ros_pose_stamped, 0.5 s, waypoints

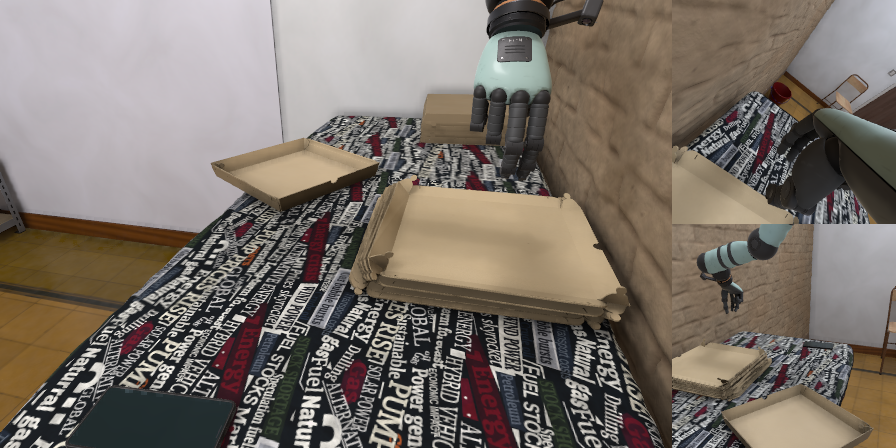R 477 -252 222, 0 3 -100, -1 -100 -3, 39, tips 15 20 124, 23 74 125, 5 74 125, -11 40 67, -27 38 60. Base. Camera 397 -755 392, -24 85 -48, 97 25 -3
pose: {position: {x: 0.4771, y: -0.2525, z: 0.2223}, orientation: {x: -1.000, y: 0.007, z: 0.001, w: 0.016}}
gripper: {position: 0.0391}
thumb: {thumb_x: 0.0152, thumb_y: 0.0198, thumb_z: 0.1241}
index: {index_x: 0.0229, index_y: 0.0739, index_z: 0.1253}
middle: {middle_x: 0.0050, middle_y: 0.0740, middle_z: 0.1249}
ring: {ring_x: -0.0113, ring_y: 0.0402, ring_z: 0.0666}
little: {little_x: -0.0271, little_y: 0.0378, little_z: 0.0598}
base: {forward: 0.0000, left: 0.0000, turn_left: 0.000}

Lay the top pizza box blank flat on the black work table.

pose: {position: {x: 0.4770, y: -0.2525, z: 0.1040}, orientation: {x: -1.000, y: 0.006, z: 0.001, w: 0.016}}
gripper: {position: 0.0394}
thumb: {thumb_x: 0.0153, thumb_y: 0.0199, thumb_z: 0.1243}
index: {index_x: 0.0227, index_y: 0.0740, index_z: 0.1253}
middle: {middle_x: 0.0050, middle_y: 0.0741, middle_z: 0.1248}
ring: {ring_x: -0.0113, ring_y: 0.0409, ring_z: 0.0661}
little: {little_x: -0.0271, little_y: 0.0378, little_z: 0.0599}
